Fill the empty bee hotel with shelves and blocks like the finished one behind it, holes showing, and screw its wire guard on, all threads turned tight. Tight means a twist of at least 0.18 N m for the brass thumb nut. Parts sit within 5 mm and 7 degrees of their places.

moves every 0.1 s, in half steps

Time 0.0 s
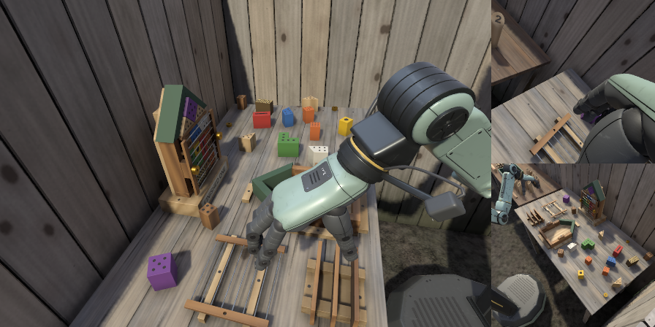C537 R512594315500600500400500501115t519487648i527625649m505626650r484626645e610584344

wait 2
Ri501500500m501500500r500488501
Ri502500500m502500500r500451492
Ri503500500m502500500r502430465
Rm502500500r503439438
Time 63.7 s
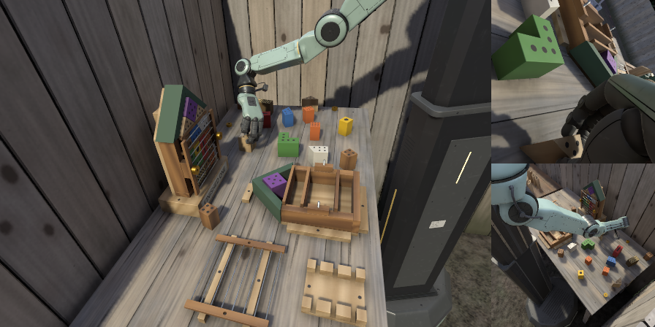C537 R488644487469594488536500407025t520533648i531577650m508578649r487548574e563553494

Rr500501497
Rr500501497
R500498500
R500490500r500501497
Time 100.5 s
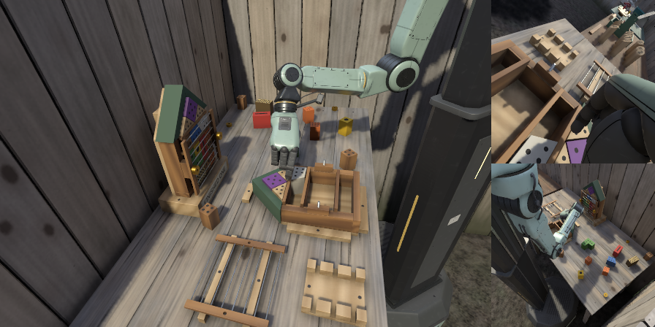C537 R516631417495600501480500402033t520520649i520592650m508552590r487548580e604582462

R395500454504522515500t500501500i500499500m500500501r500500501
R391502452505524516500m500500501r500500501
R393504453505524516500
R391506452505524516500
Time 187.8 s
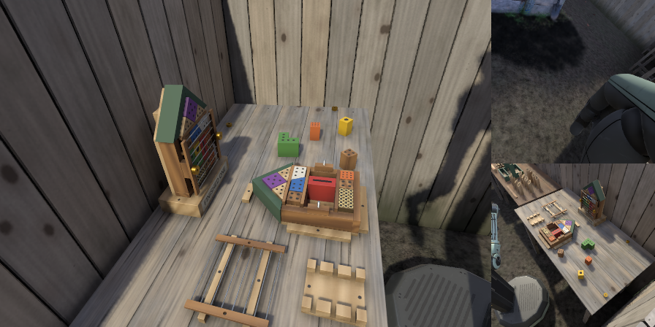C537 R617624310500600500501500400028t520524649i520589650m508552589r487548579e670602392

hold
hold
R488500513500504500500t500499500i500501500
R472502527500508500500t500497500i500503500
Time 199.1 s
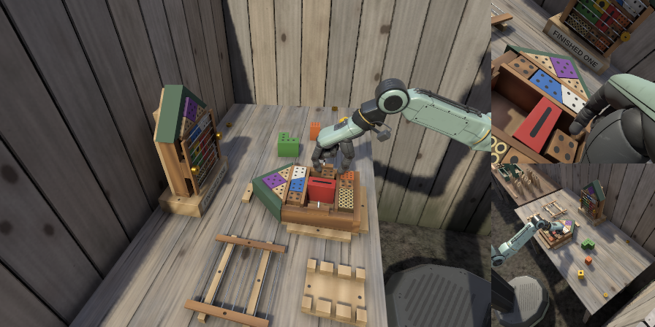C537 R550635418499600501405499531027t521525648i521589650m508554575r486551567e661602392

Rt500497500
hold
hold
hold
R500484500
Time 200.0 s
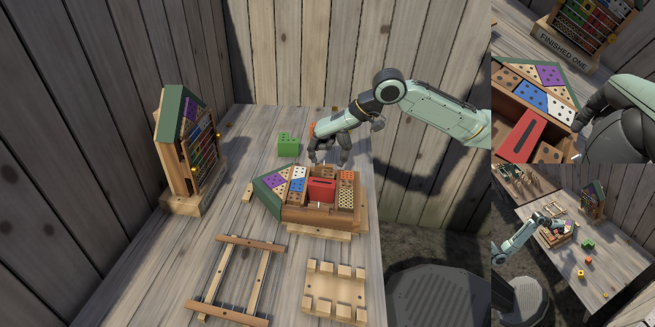C537 R547628421499600501408499539039t520517649i520595650m508554583r487548575e656602393

R447488548500540500500t500489500i500512500m499499506r500500505
R441494559501548498500t500489500i500511500m499499505
R441496566501552498500t500489500i500511500r500500502
R446498572500554500500
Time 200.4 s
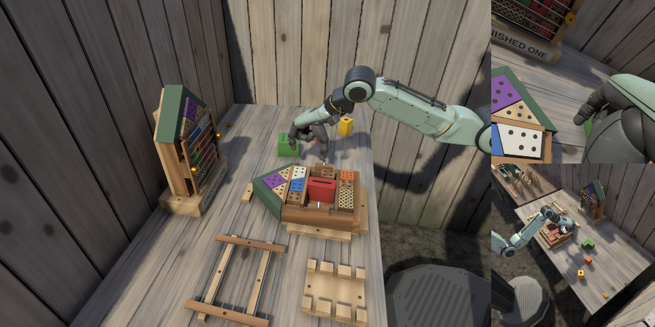C537 R534627434500600500428500570058t520503649i520610650m507552589r486549579e640598397

R453500577500554500500
R460502580502554501500
R468502583502554501500
R475504586503554500500
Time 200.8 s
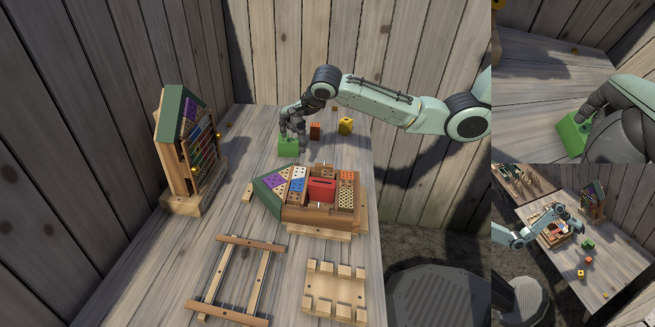C537 R526627450500600500457500590062t519501649i520611650m507552589r486548579e623591402

R481506588501554498500
R489510592500554500500
R496514592502552501500
R502522581502546501500
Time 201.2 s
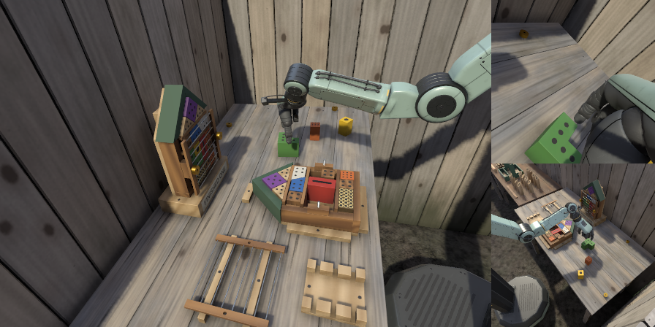C537 R523630469500600499497501600062t519501649i520611650m507552589r486548579e609581411

R506528569502538501500
R505530544501524498500
R503528520501510498500
R502518504
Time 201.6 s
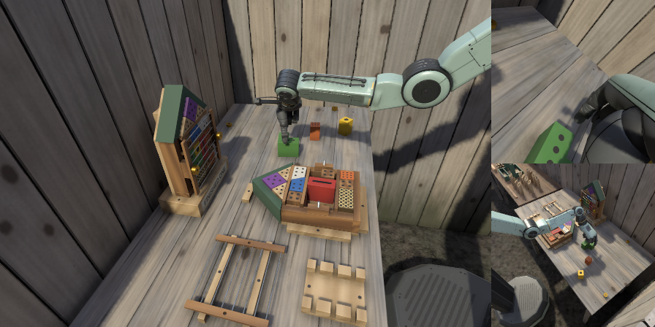C537 R524636480501600500516500599062t519501649i520611650m507552589r486548579e602574417

R503506500502500501500
hold
hold
hold
hold
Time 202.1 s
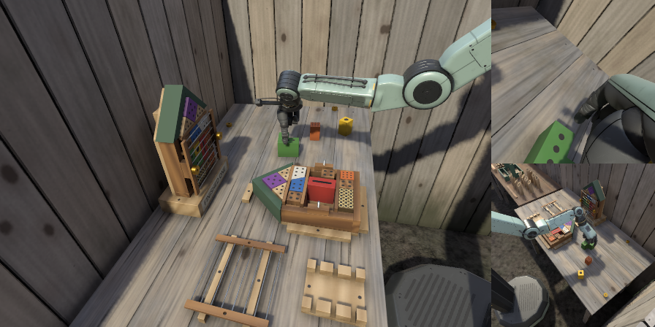C537 R524637480500600500516500599062t519501649i520611650m507552589r486548579e603574416

hold
R500502500
hold
R499500502
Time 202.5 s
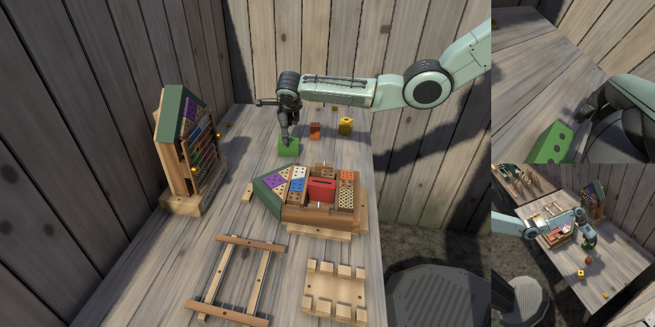C537 R524637480500600500516500599062t519501649i520611650m507552589r486548579e602574416

hold
hold
R501504498500502500500
R503510500
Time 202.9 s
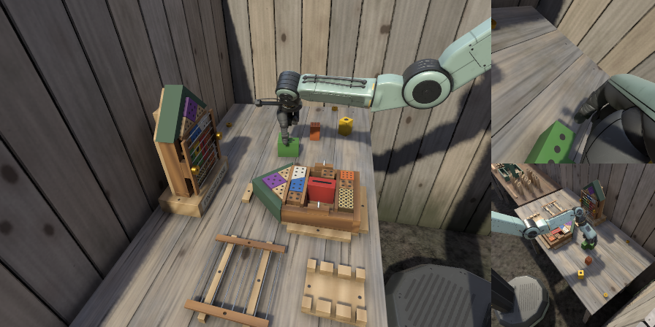C537 R524637480500600500517500599062t519501649i520611650m507552589r486548579e602574416

R503516500499502502500
R500522500
R500524500
R500518500
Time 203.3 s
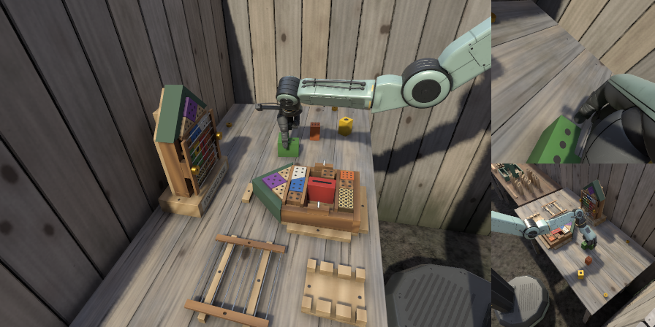C537 R524642480500600500518500598062t519501649i520611650m507552589r486548579e602573417

hold
R500502500
Rt500502500i500499500
Rt500505500i500496500
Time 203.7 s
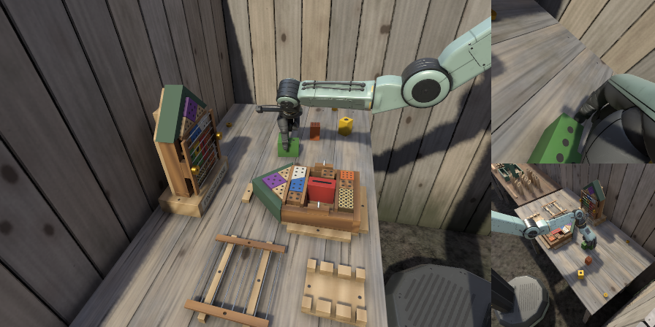C537 R524643480500600500518500598062t519501649i520611650m507552589r486548579e602573417

hold
Rt500505500i500496500
Rt500504500i500496500
Rt500504500i500496500
Rt500504500i500496500
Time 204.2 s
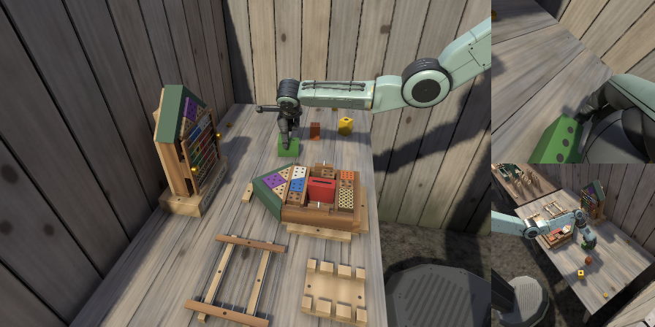C537 R524643480500600500518500598051t519508649i520604650m507552589r486548579e602573417

Rt500499500i500496500
Rt500501500i499500500
Rt500510500i500491500m500500499r500500499
Rt501521499i502482499m501500496r500500496
Rt502527498i503474498
Rm500500496r500500496
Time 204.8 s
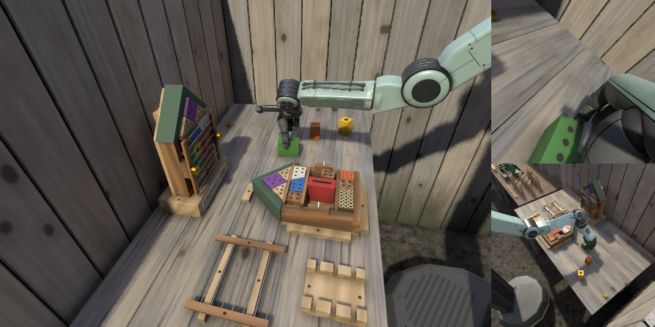C537 R524643480500600500518500598048t519510649i520602650m508552586r486548576e602573417

Rt501527497i502473497m500500496r500500497
Rm500500496r500500497
Rm500500496r500501497
Rm500500496r500501497
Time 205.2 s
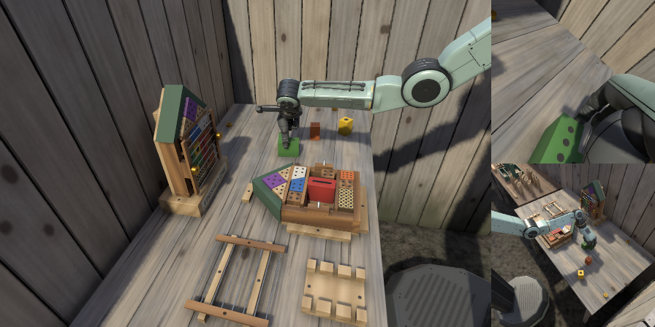C537 R524643480500600500518500598048t519511649i520602650m508553581r486549572e602573417

R500496500
R500484500t502527497m500500497r500501497
R501466498
R505444494500496500500m500501498r500501498
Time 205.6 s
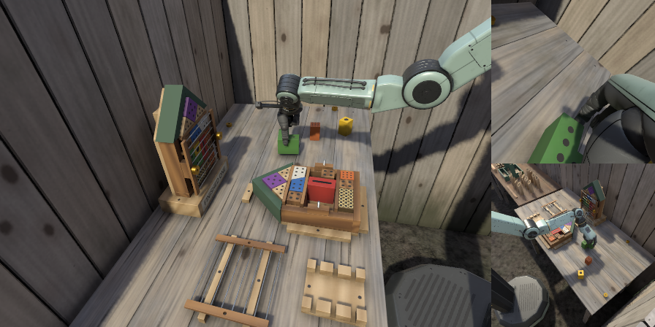C537 R524639480500600500518500598048t519511649i520602650m508553577r486550569e602574417

R509428484500492500500
R518428473500486500500m500501499r500501499
R522434464499482502500
R525442456500478503500
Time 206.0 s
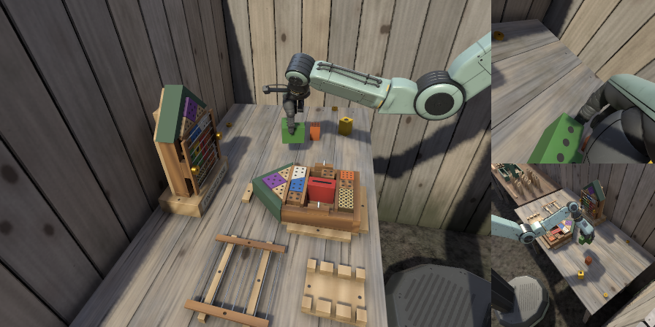C537 R528622473498600500506500600048t519511649i519602650m508554576r486551568e609581413

R527452448500472503500
R531460438499468502500
R534466428498464503500
R535472414499458504500
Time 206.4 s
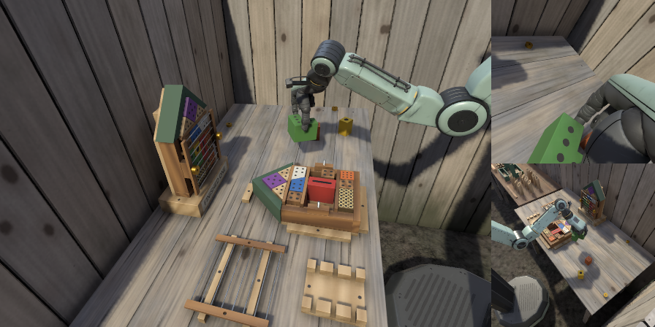C537 R535614459495600499480500598048t519511649i519602650m508554576r486551568e621589406

R535480404499452504500
R529486397496448505500
R522492394495448506500
R514500394495448506500
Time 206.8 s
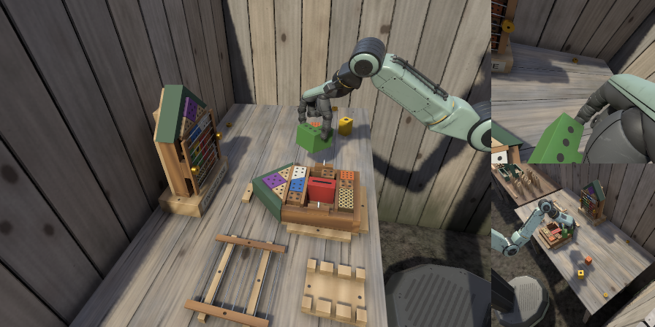C537 R541611436492600495445499583048t519511649i519602650m508554576r486551568e636597398

R508504392495448504500
R501504391493446502500
R494506391492446504500
R487512390492448504500
